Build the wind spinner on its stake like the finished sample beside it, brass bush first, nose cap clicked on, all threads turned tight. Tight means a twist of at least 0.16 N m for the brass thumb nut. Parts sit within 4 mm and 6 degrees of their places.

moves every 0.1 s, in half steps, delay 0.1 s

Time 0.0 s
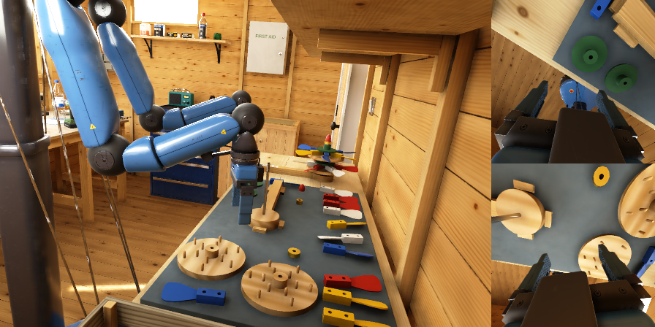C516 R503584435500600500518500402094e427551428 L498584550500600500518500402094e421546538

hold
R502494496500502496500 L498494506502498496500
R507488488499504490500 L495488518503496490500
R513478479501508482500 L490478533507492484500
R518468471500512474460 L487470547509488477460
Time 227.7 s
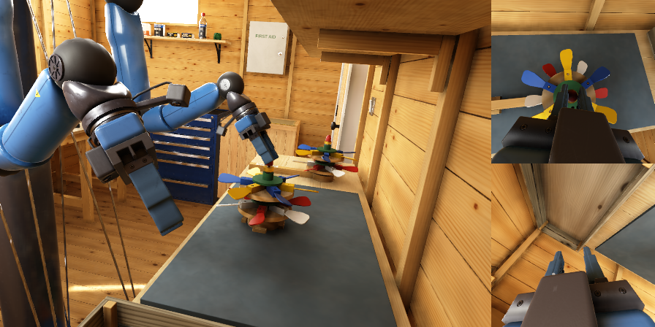C516 R481546337557573463484554582040e390543397 L522557461554579471453500412021e421542501

hold
hold
hold
R503498510496494502500 L496480502
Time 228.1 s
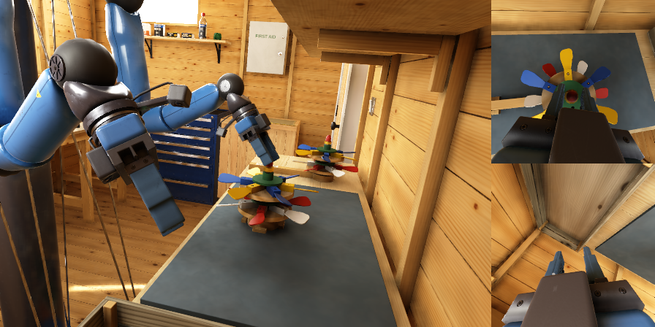C516 R481546337557573463484554582040e390543396 L522557461554579471453500412033e420542501

R509500522495486503500 L493462508
R515500533494478505500 L493448526500494500500
R516500541490472507460 L494446550499486498500
R518498549488470508500 L500462579500476496500
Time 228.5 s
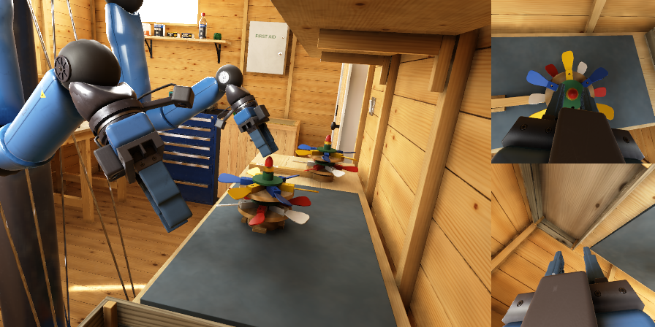C516 R483546341559574466475556579040e390543397 L521550463555579472454500411033e422542501

R518500554488468508500 L504482601500468496500
R518498554489466510500 L507494611498466496500
R518500554489466510500 L510498612498466496500
R520500553488466508500 L510502612500464496500
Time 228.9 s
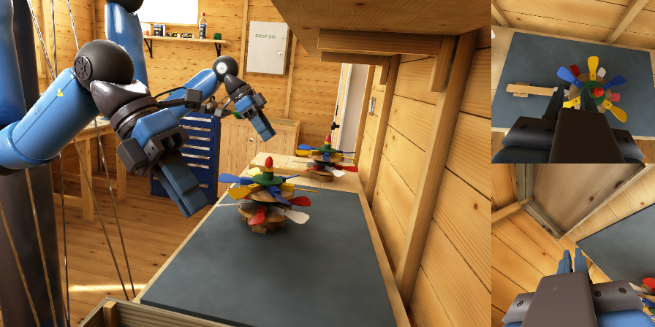C516 R487546353561575474453560564003e390543397 L521544484562577484474500403033e419543504

R519502551488466508500 L509504610502464495500
R517502552489466510500 L507504602502468495500
R516502553489466510500 L503504590500472496500
R516500553488464508500 L503502568498478496500
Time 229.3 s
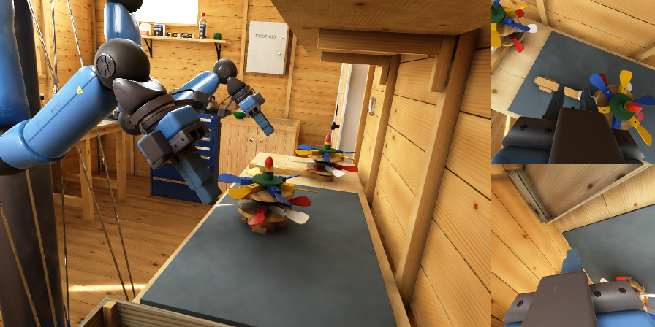C516 R491546364561577483434561544000e392543397 L523545508567574500500501400033e416543505

R517500552488466508500 L503502546499484498500
R517502552488466508500 L501500524502492499500
R515502551488466508500
R515502551488466508500
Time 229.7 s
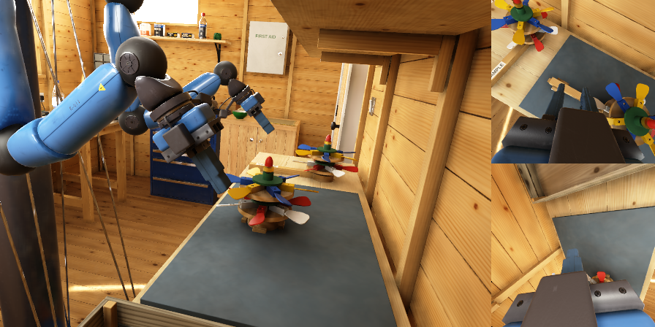C516 R495546376559580492422560519000e395542397 L524545519568573508512500401033e416543506

R515502551490466507500
R513502552490466507500
R513500552488466508500
R513502552488466508500
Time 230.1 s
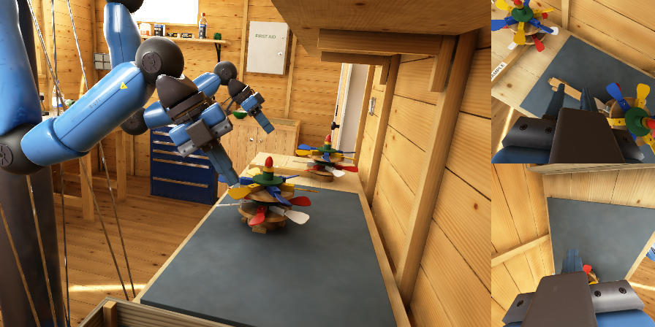C516 R498547387555583500417555493000e400542398 L524545519568573508512500401033e416543506

R513502552488466508500
R512502550488464508500
R512502550490464507500
R512502550490466507500
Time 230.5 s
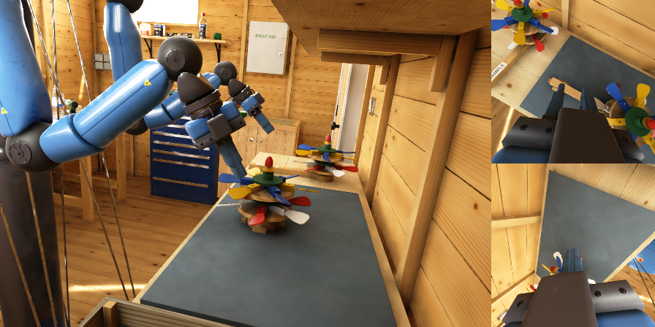C516 R501547399549587506419548465000e406541399 L524545519568573508512500401033e416543506

R514502549490466507500
R513502547488466508500
R513502547488466508500
R513500547490466507500
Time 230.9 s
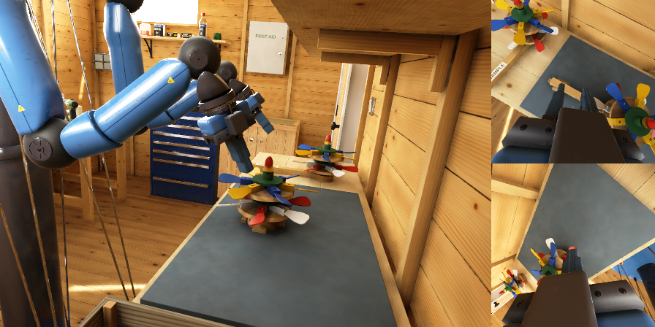C516 R504548410542590510429540441000e413539401 L524545519568573508512500401033e416543506

R513500547490466507500
R512502546489466505500
R512502546489466505500
R510502546490464507500
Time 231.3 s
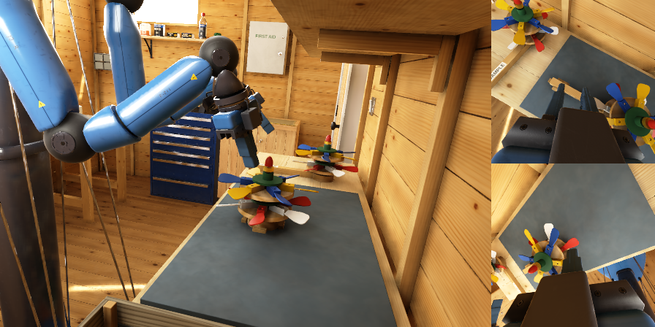C516 R507549420534593513445530422000e420536404 L524545519568573508512500401033e416543506

R508502547490464507500
R507502546489466505500
R507504548489466505500
R507504548489466505500
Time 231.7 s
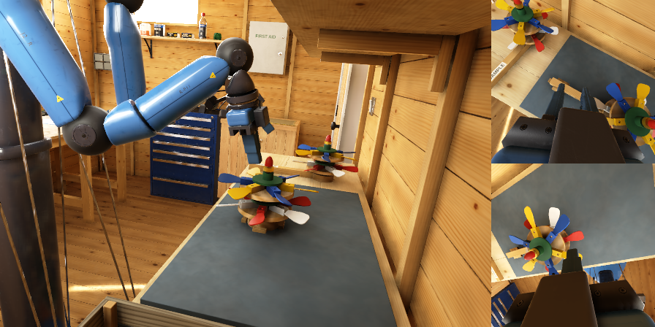C516 R509549430525596513468521408000e426533409 L524545519568573508512500401033e416543506

R507504546491464505500
R509504545492464506500
R511504544490466507500
R514502545489466505500
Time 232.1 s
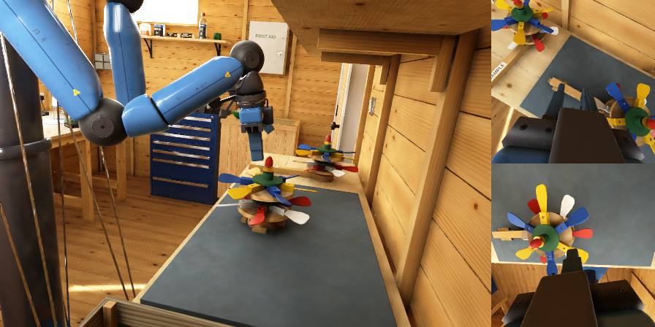C516 R511551441518598512493513401000e432529414 L524545519568573508512500401033e416543506

R515500544489464505500
R519498542490466507500
R521496541492466506500
R520494539492466506500
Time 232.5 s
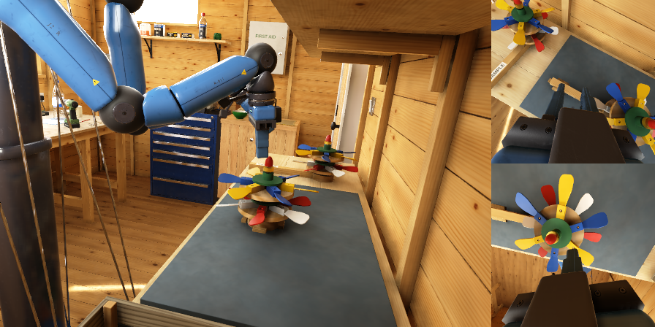C516 R515551450510599507519505402000e439522420 L524545519568573508512500401033e416543506

R519492537491466509500
R517492534493468508500
R514496529494472505500
R510506520496480505500
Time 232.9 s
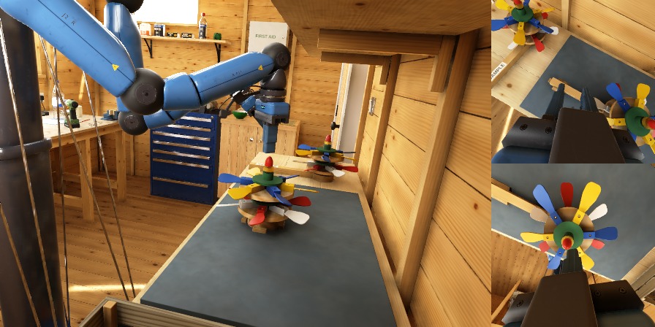C516 R519550459502600503544501410000e447513427 L524545519568573508512500401033e416543506

R505512511497490504500
R500510504500496500500
hold
R500500500500500500500
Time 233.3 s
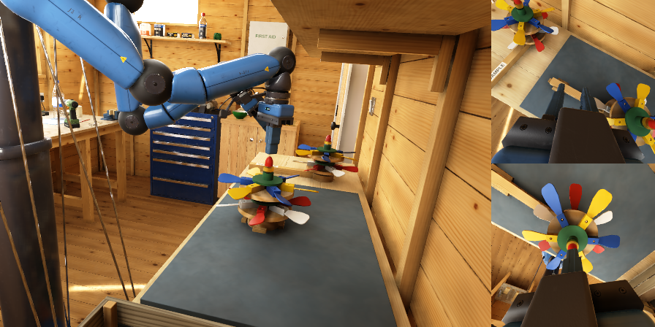C516 R520552462500600500553500415000e449509429 L524545519568573508512500401033e416543506

hold
hold
R500506500
R500512500
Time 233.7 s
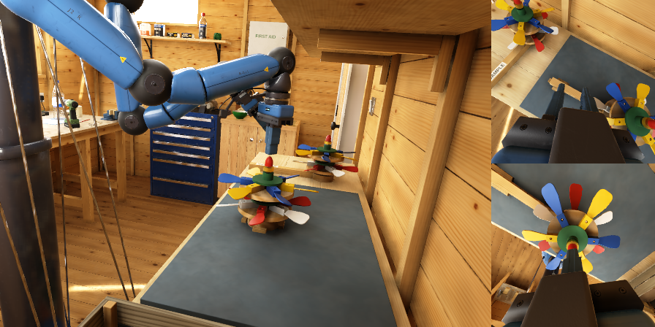C516 R520552462500600500553500415000e450509429 L524545519568573508512500401033e416543506

R498514501
R498514501
R497516499
R497520499
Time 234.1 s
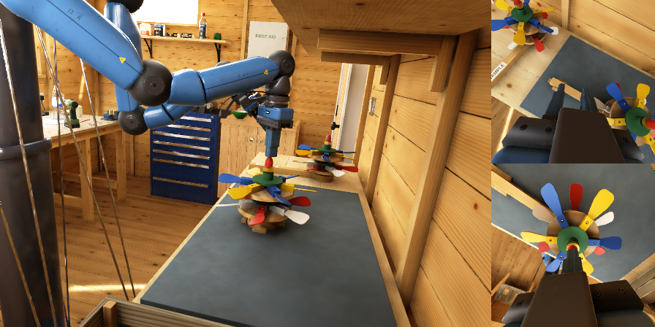C516 R521554462500600500553500415000e449509429 L524545519568573508512500401033e416543506

R499526498
R499530498
R499530498
hold
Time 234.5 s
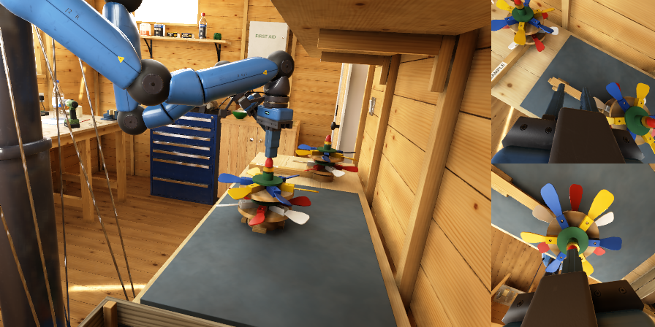C516 R521554462501600500552500415000e449509429 L523545519568573508512500401033e415543506

R497520499
R497510499
R497496499
R497484499
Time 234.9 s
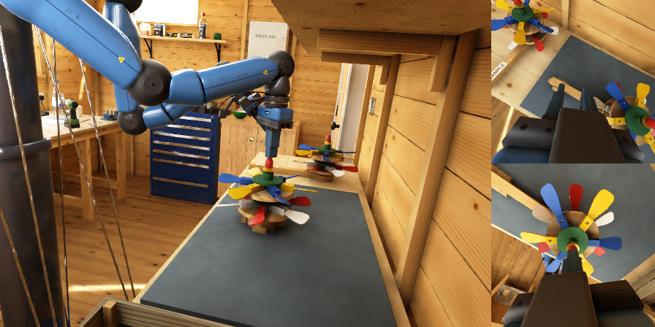C516 R521554462500600500553500415000e449510429 L523545519568573508512500401033e415543506

R497482499
hold
hold
hold
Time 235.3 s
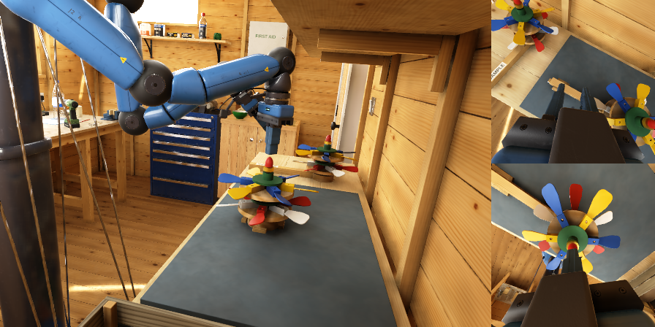C516 R520551462500600500553500415000e449509429 L524545519568573508512500401033e416543506

R498490492500502496500
R495484480500504491500
R485492456500510487500
R478504430500514482540
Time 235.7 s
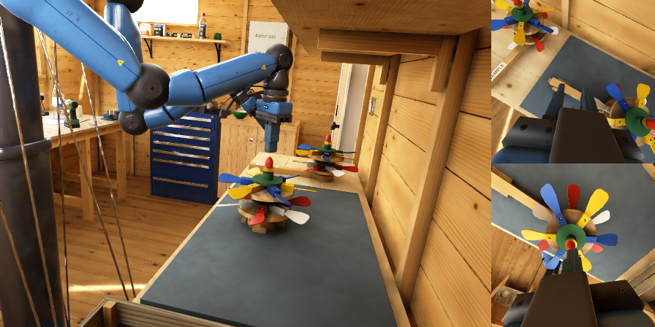C516 R520550460503600500551499414000e447512428 L524546519568573508512500401033e416543506

R482508411502518481540
R488506401503520480540
R493506398503520480540
R494510400503520480540
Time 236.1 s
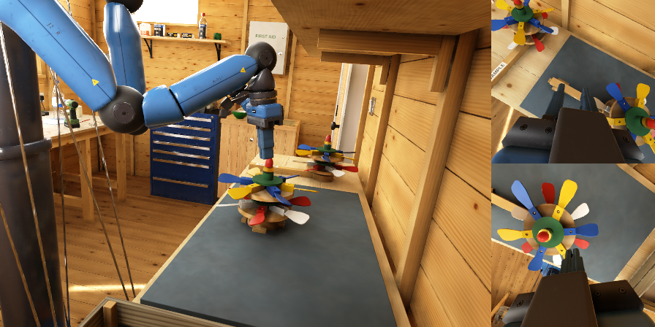C516 R516550442518598500539493408009e437525418 L524545519568573508512500401033e416543506

R492510401502520481536
R492508401502520481500
R491506399503520480500
R491506399503520480500
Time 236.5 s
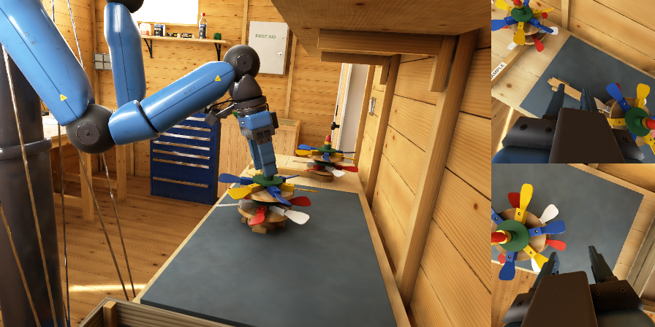C516 R515552419532595499523491403060e426533407 L524545519568573508512500401033e416543506

R491506399502520481500
R492506401503518483500
R492506410503518483500
R493504420503516485500
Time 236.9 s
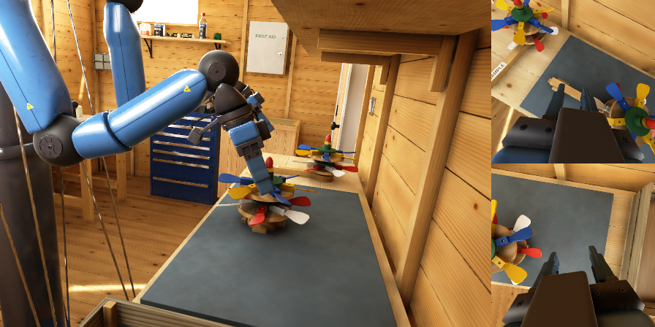C516 R513554397545589496508492401060e416538400 L524545519568573508512500401033e416543506

R494502440501512488500
R497502459500508491500
R498502479
hold
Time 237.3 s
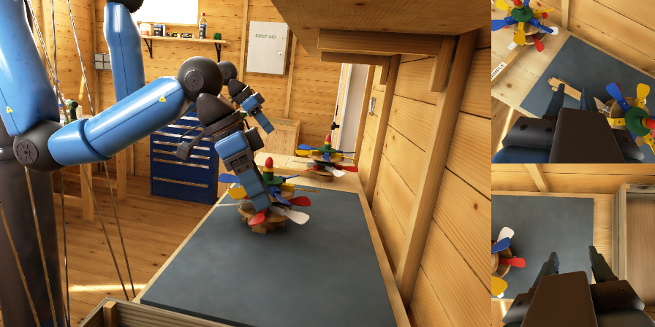C516 R512554383553585493498493400060e409540397 L524545519568573508512500401033e416543506

hold
hold
hold
hold
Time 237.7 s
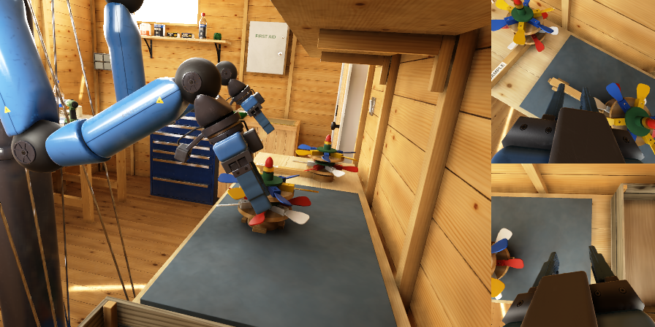C516 R512554382553585493497493400060e409540396 L524545519568573508512500401033e416543506

hold
hold
hold
hold
